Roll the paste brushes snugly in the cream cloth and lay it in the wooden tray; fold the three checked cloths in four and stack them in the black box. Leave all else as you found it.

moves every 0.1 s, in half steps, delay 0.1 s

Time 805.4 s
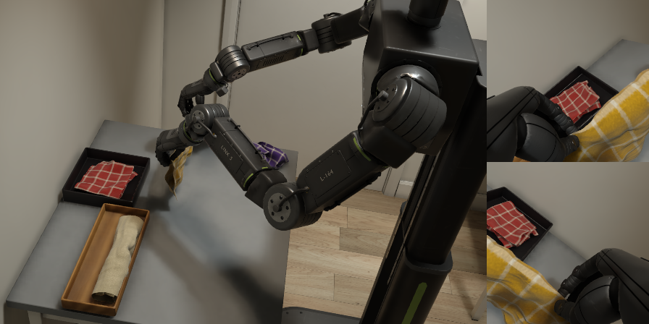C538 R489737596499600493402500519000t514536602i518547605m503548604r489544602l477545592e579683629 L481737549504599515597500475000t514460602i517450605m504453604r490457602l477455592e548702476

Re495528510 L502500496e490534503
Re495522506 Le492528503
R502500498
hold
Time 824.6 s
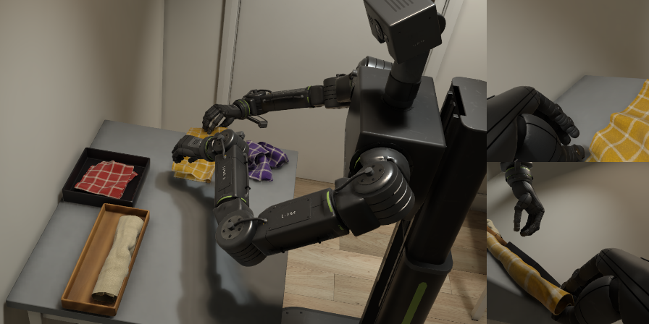C538 R503771627439559447455419461002t513531605i518545606m503546606r489545602l476546592e595729631 L489757576482593532586531459009t513471605i517450606m503450606r490450602l477448592e526728476

Rt500507499m500494499l501496500
Ri499497499m500497499
Rt501516495i498492497m501494497
Rt502524491i498488495m501492496
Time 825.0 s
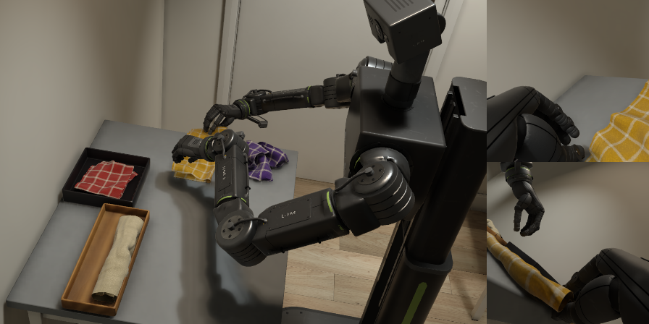C538 R503771627439559447455419461000t512531606i519543606m503544607r489539602l477540592e595729631 L489757576482593532586531459009t513471605i517450606m503450606r490450602l477448592e526728476

Rt503527488i498485493m501491495
hold
hold
Ri497486494
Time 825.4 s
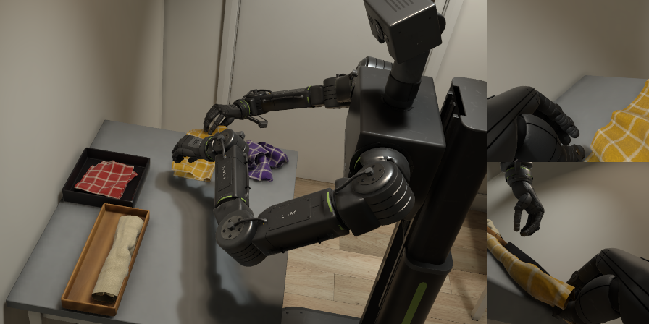C538 R503771627439559447455419461000t513533606i519543606m502544607r489539602l477540592e595729631 L489757576482593532586531459009t513471605i517450606m503450606r490450602l477448592e526728476

hold
L499506508
L498516520
L495526532
L495530534
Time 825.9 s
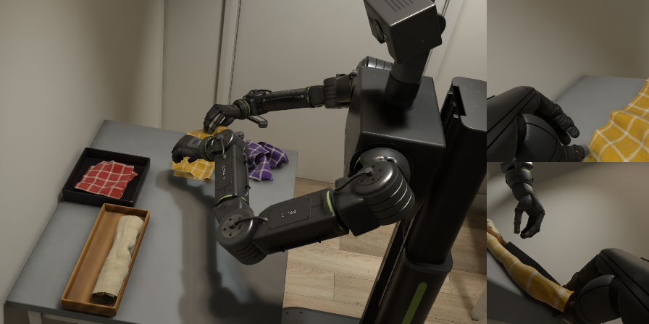C538 R503771627439559448455419461000t512532606i518543606m502544606r489539602l477540592e595729631 L489759577482593532586531459009t513471605i517450606m503450606r490450602l477448592e526728477

L495530530500498500500
L496528524
L496526516e506498525
L497524512e498492518
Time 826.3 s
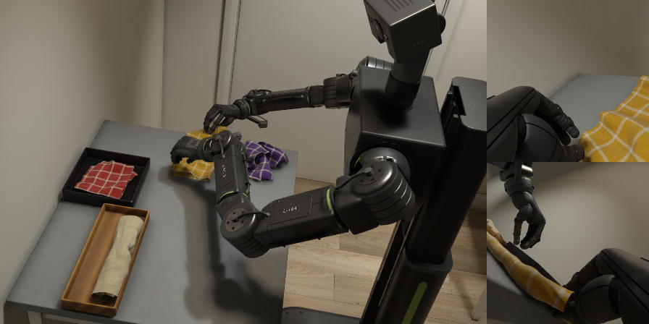C538 R503771627439559448455419461000t512532606i518543606m502544606r489539602l477540592e595729631 L488763582482593532586531459009t513471605i517450606m503450606r490450602l477448592e528729483

L497522506e495490514
L496520504e495490512
L498520502e495490510
L498518500e495490508
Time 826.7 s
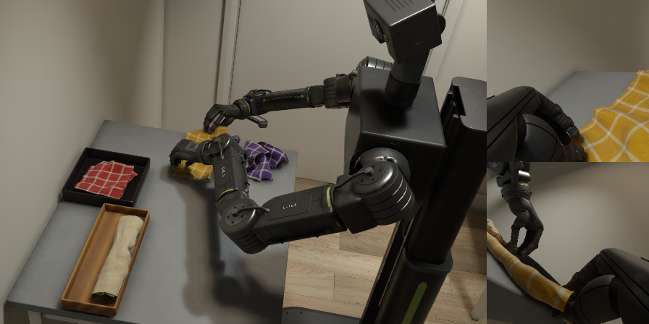C538 R503771627439559448455419461000t512532606i518543606m502544606r489539602l477540592e595729631 L487767584481593532586531459009t513471605i517450606m503450606r490450602l477448592e528728485

L500514500e495492506
hold
hold
hold
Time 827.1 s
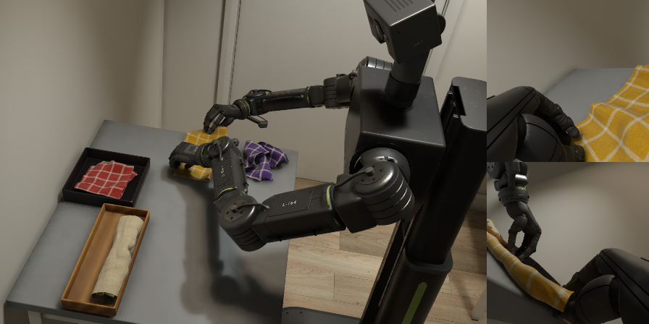C538 R503771627439559448455419461000t512532606i518543606m502544606r489539602l477540592e595729631 L486770584481593532586531459009t513471605i517450606m503450606r490450602l477448592e527726486

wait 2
L500500498
L500502498
hold
L502502500
L502502500
L500504500
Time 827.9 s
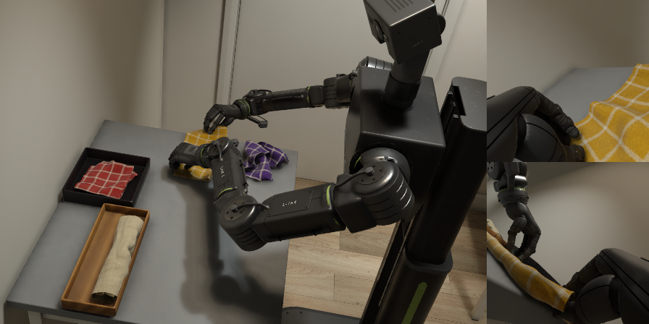C538 R503771627439559448455419461000t512532606i518543606m502544606r489539602l477540592e595729631 L486770584481593532586531459009t513471605i517450606m503450606r490450602l477448592e527726486

hold
L500502500
L502502500
L502504498
L501504494
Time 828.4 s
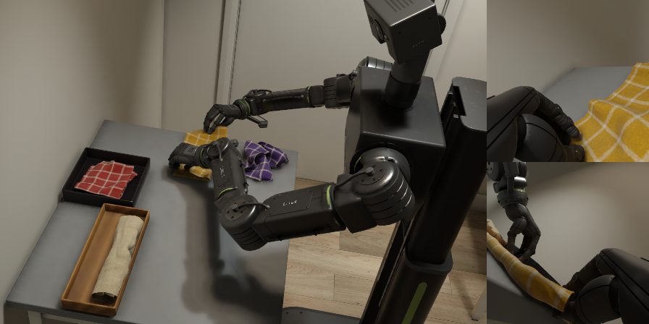C538 R503771627439559448455419461000t512532606i518543606m502544606r489539602l477540592e595729631 L486771584481593532586531459008t513471604i517450606m503450606r490450602l477448592e528726487

L501504490t499501500
L499504488t499502500
L499504486
L500504484t498504501
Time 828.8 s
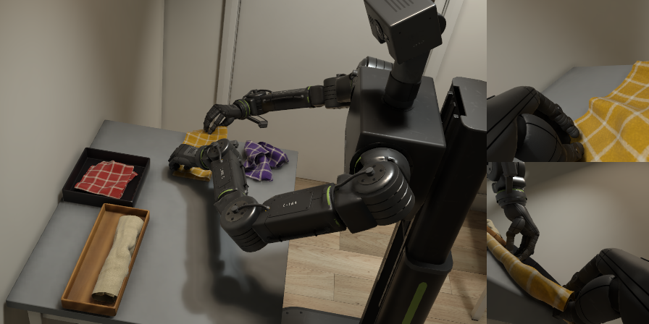C538 R503771627439559447455419461000t512532606i518543606m502544606r489539602l477540592e595729631 L486771584482593532586531459006t514469604i517450606m503450606r490450602l477448592e528727486

L500504484
L500504484t497506502
L499504486t496507502
L499504488t496508502
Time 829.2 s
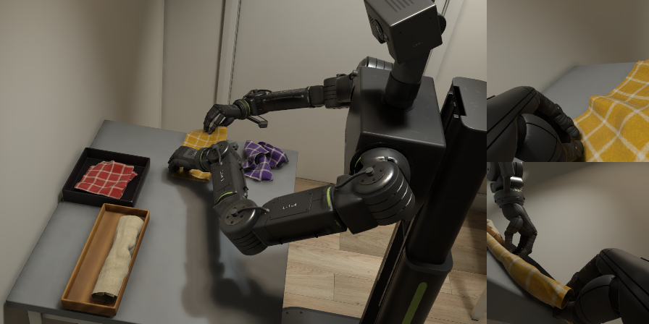C538 R503771627439559447455419461000t512532606i518543606m502544606r489539602l477540592e595729631 L486771582482593532586531459005t515467603i517450606m503450606r490450602l477448592e528727484

Lt495509502
Lt495510502
Lt495511502
Lt494511502
Lt494512502
L500496498500500500500t494513502
L500488496t493513502
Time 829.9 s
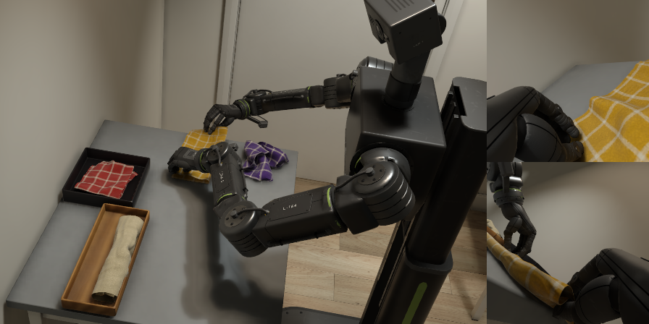C538 R503771627439559447455419461000t512532606i518543606m502544606r489539602l477540592e595729631 L486771581482593532586531459005t514468604i517450606m503450606r490450602l477448592e527727483

L500480496t494513502
L500472496
L503464494t498507500i500498499m500499499r500498500l500498500
L503458488t502497499
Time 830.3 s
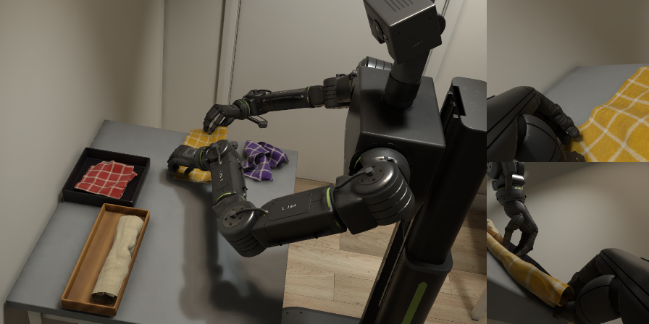C538 R503771627439559447455419461000t512532606i518543606m502544606r489539602l477540592e595729631 L486770581482593532586531459016t509478606i517450606m503450606r490450602l477448592e527727482

L504454480t504494499i500497500m500497500r500497500l500497500
L506454464t504494499
L507452450t503498499i500497500m500497500r500498500l500498500e481484452
L511452435i500498500e480482436
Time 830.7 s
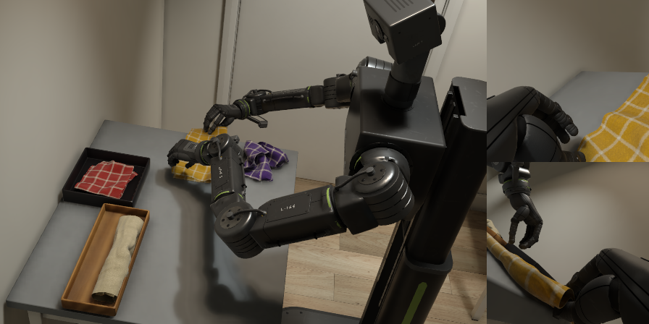C538 R503771627439559447455419461000t512532606i518543606m502544606r489539602l477540592e595729631 L486763579482593532586531459017t511477605i517448605m503448605r490447602l477445592e525725479

L511456433498500500500r500499500
L509468451
hold
L503494488
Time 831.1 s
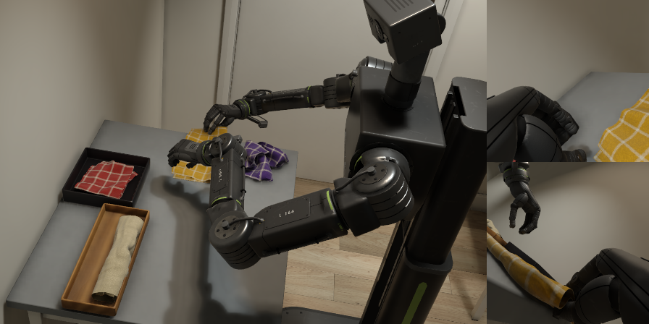C538 R503771627439559447455419461000t512532606i518543606m502544606r489539602l477540592e595729631 L488756569481593532586531459018t513476604i517446605m503446605r490445602l477444592e522723469

hold
hold
hold
R502488498 L498492482t500502500i500498500m500498500r500498500l500497500
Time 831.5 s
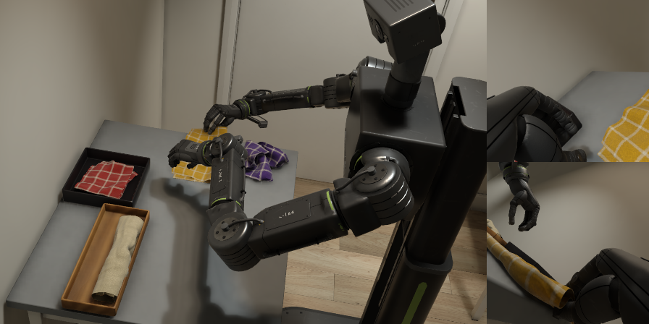C538 R503771627439559447455419461000t512532606i518543606m502544606r489539602l477540592e595729631 L488755568482593531586531459018t513476604i517446605m503445605r490445602l477444592e522722468

R500478496 L495484465t500503500i500496500m500496500r500496500l500496500
R500468496 L493478451t500504500i500496500r500496500l500496500
R501464494502500502500 L491476445m500497500r500497500l500497500
R501460492511498507500 L492474441502500502500t500502500i500498500r500498500
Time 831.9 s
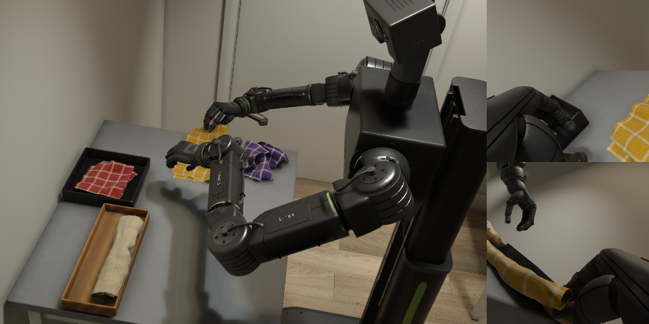C538 R503769627439559448455419461000t512533605i518543606m502544606r489539602l477540592e596728632 L487753563482593531586531459025t513479604i518442605m503442605r490442602l477440592e522722464

R501460488523498512500 L490474441t500502500i500498500m500498500r500498500l500498500e496484443
R502460484532496517500 L490476439502500504500e498482443
R500460482536496520500 L490476437502498504500t500502500i500498500m500498500r500498500l500498500
R500458480538496520500 L490476437501498506500
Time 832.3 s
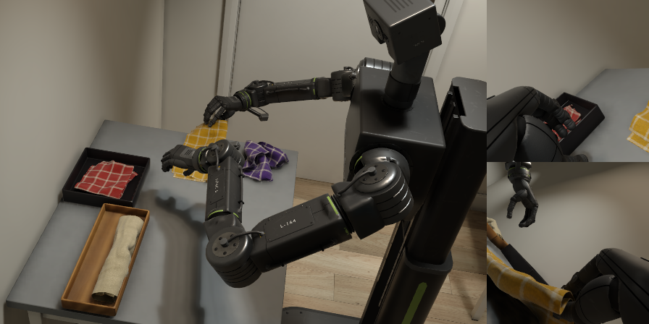C538 R502763626436561454461422451000t512533605i518543606m502544606r489539602l477540592e600724635 L485749554480593532586532460029t513481604i518440605m503440605r490439602l477438592e521720455

R498458478538496520500 L488476435t500502500i500498500m500498500r500498500l500498500
R498458476538494520500 L488476435499498506500i500499500
R499456474538494522500 L488476435t500502500i500499500m500498500r500498500l500498500
R499454472538494522500 L488478437501498506500i500499500m500499500
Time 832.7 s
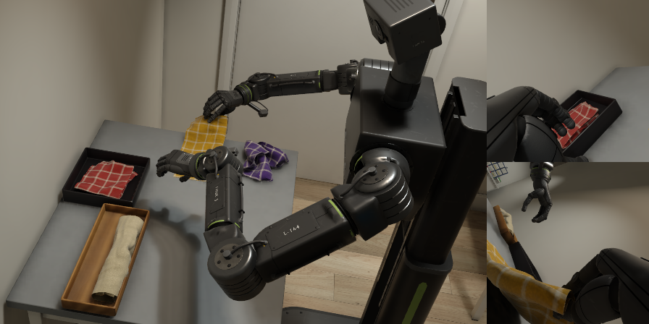C538 R502756623430562465470430435000t512533605i518543606m502544606r489539602l477540592e604720638 L483746544477592532585535461033t512483604i518438605m503438605r490437602l477436592e522718446

R499452470538496520500 L488478435t500502500m500499500e514478439
R495446467535494512500 L488480435501498506500i500499500e516478439
R494440463532494503500 L487480430501498506500i500499500m500499500r500499500l500499500e518474439
R492432457528492499500 L485480428501500508500i500499500
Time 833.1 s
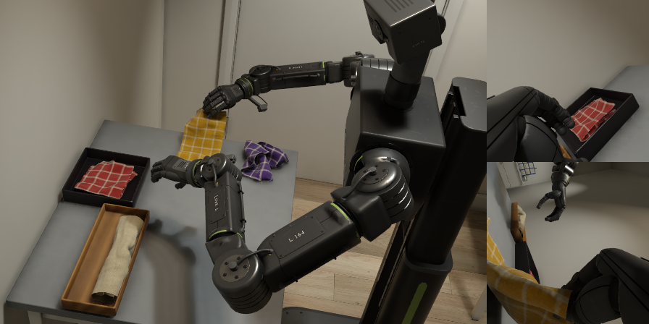C538 R501749619425562476478443421000t512533605i518543606m502544607r489539602l477540592e607714640 L481742534474591532584538462036t512485604i518437605m503436605r490436602l477434592e525715436

R491428449528492497500 L485480426501500508500t500501500i500499500m500499500r500499500
R488424442527492495500 L485482428501500508500i500499500
R488422441527492493500 L487484432503500508500t500502500i500499500m500499500r500499500l499499500
R486422440527492493500 L486486440i500499500
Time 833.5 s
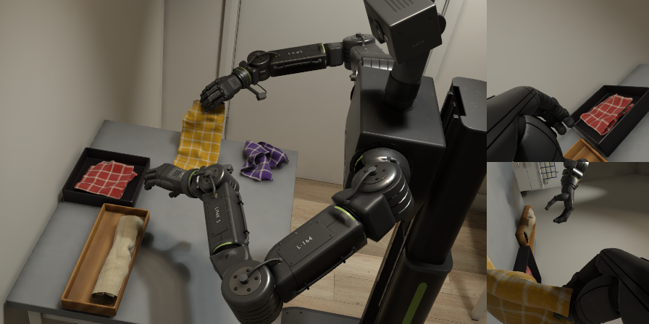C538 R499738611427567483480456412000t511533605i518543606m502544607r489539602l477540592e605702645 L478739523470590533583542462038t512486604i518436605m503435605r490435602l477434592e529711426

R486424442527492495500t504525489 L487486448503500506500i500499500m500499500r500499500l500498500
R483426446526492497500 L490488459501500506500i500499500m500499500r500499500
R481428450524494496500 L493490467501500506500t500501500i500499500m500499500r500499500
R477430451524494496500 L493492473502502504500i500499500m500499500r500499500
